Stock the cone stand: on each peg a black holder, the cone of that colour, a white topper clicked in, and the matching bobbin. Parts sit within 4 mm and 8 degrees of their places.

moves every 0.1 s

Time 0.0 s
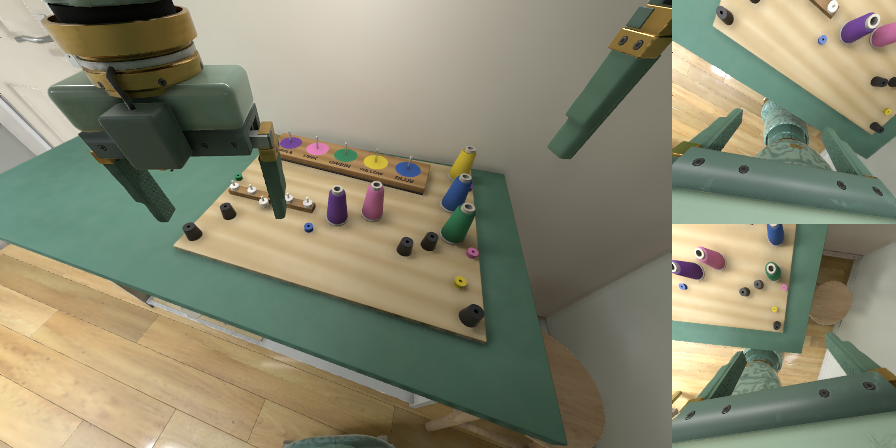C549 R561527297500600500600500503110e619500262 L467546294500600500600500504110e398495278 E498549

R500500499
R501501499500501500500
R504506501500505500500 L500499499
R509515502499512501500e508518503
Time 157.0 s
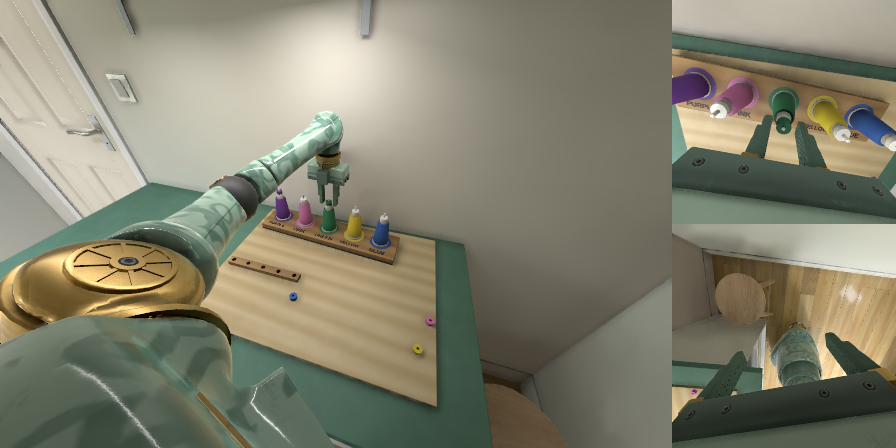C539 R609582220499600500502500400110e607537148 L492601402498600501592502461033e448562348 E548539

L500489499
L497483492
L492480479
L487483466
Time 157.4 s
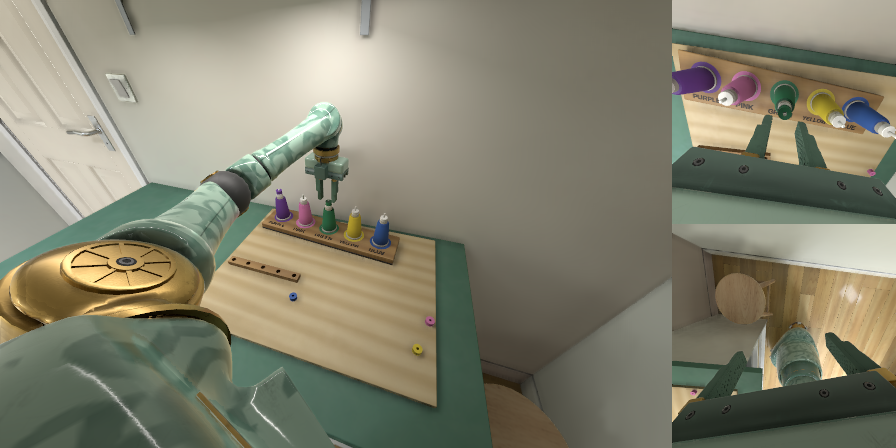C539 R609582220499600500502500400110e607537148 L490595398498600501592502461033e442559348 E548539

L484491457
L484499452
L484502452
L483504452
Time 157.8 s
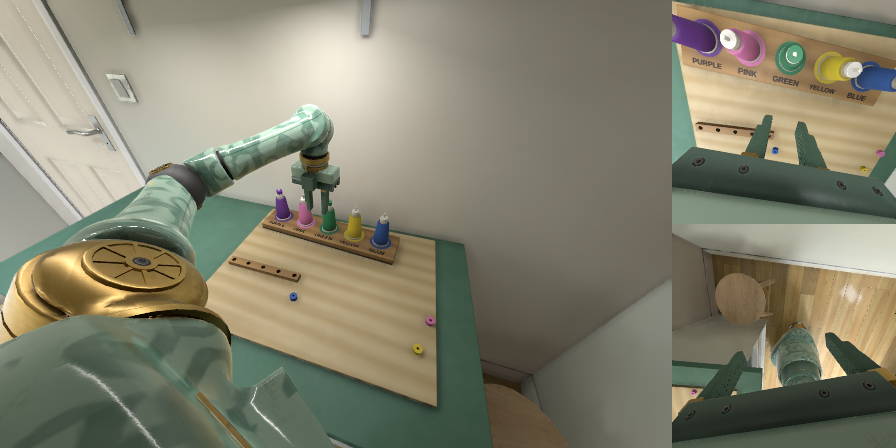C539 R609582220499600500502500400110e607537148 L484594378498600502592502461033e423553343 E548539

L483507452499499499500
L484510453
L485512454
L485517456
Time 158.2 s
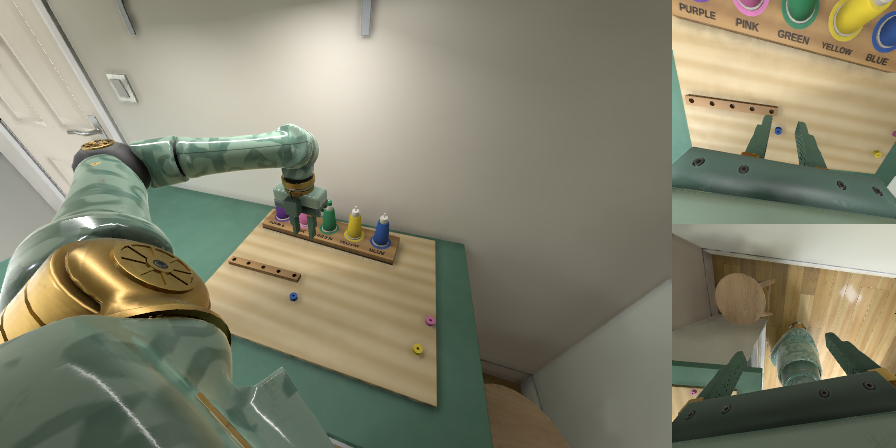C539 R609582220499600500502500400110e607537148 L477598358499600502592501461033e409540336 E548539

L486523458
L487529463
L489535469
L492540477
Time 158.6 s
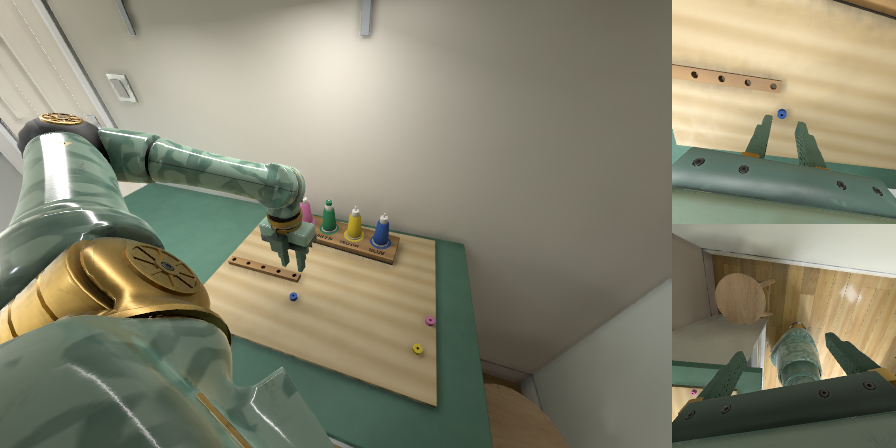C539 R609582220499600500502500400110e607537148 L472610342500600501592501461033e405531331 E548539

L495542485500499500500
L497537492
L499526497
L499514499
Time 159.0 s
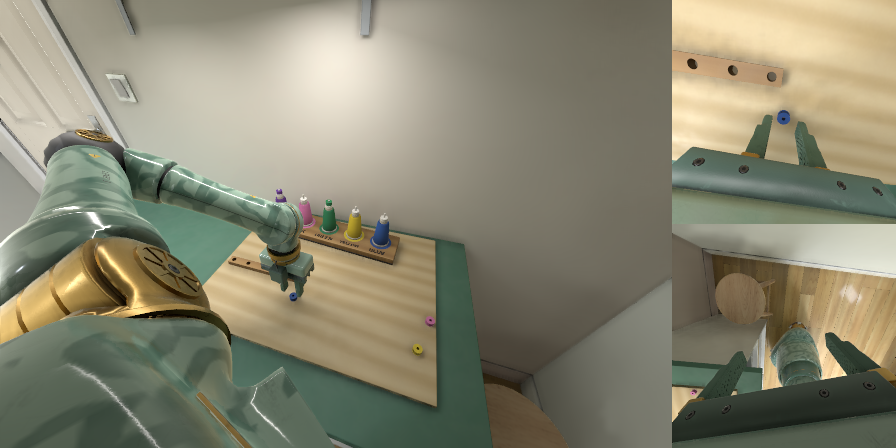C539 R609582220500600500502500400110e607537148 L470626338500600500592500462033e407537334 E548539

hold
L500500499
hold
hold
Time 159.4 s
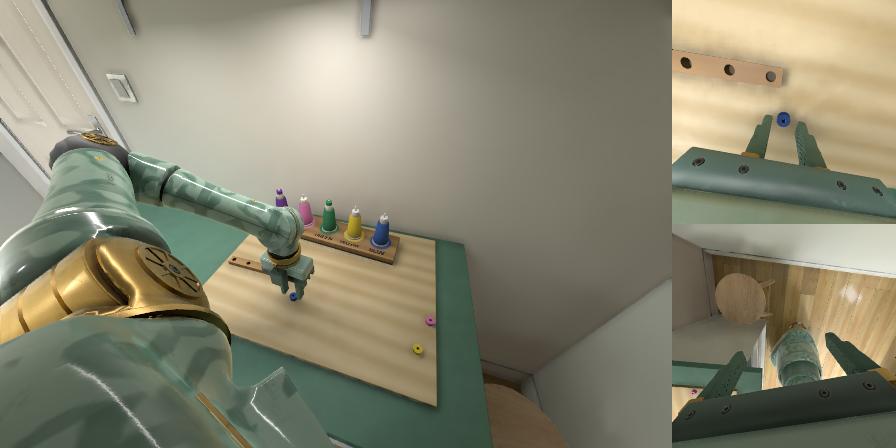C539 R609582220500600500502500400110e607537148 L470627338500600500592500462033e407538334 E548539

hold
L500504500500500500494
L500508500
L499509499
